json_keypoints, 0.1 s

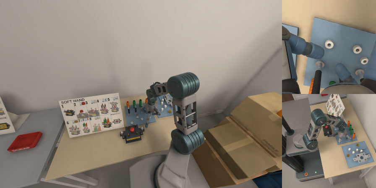R 502 -17 49, 0 1 -100, 46 89 0, 33, tips 0 -24 126, 123 0 139, 0 28 127, -123 0 139. Base. Camera 23 149 746, 74 -13 -67, -17 -99 0
{"arm": {"points": [502.4, -17.1, 168.9, 490.1, -40.0, 48.8, 514.3, 7.0, 49.0], "thumb": [0.0, -23.9, 126.2], "index": [122.8, 0.0, 139.2], "middle": [0.0, 28.0, 127.4], "ring": [-122.9, 0.0, 139.2]}, "base": [0.0, 0.0, 0.000]}

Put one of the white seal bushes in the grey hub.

{"arm": {"points": [501.8, -17.2, 146.8, 493.1, -34.2, 26.7, 511.5, 1.2, 26.9], "thumb": [0.0, -18.9, 122.2], "index": [116.8, 0.0, 144.2], "middle": [0.0, 15.0, 118.4], "ring": [-117.9, 0.0, 143.2]}}
